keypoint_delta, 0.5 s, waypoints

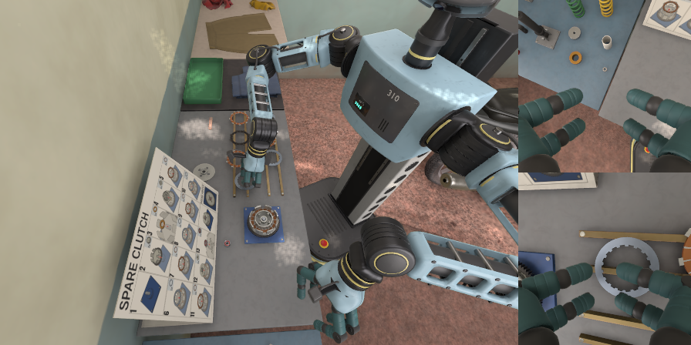R -16 712 468, -21 96 -21, -12 19 97, 21, tips 19 -18 109, 19 18 110, -19 18 110, -19 -19 110. L 128 555 59, -36 89 -29, -43 12 90, 41, tips 19 28 113, 19 -28 113, -19 -28 113, -19 28 113. Base. Camera 1450, 3 81 58, 100 -4 0

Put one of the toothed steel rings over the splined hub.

R472522470546518555549502548t500500500i500500500m500500500r500500500 L500500500502499496498501504t500500500i500500500m500499500r500500500 B500500500
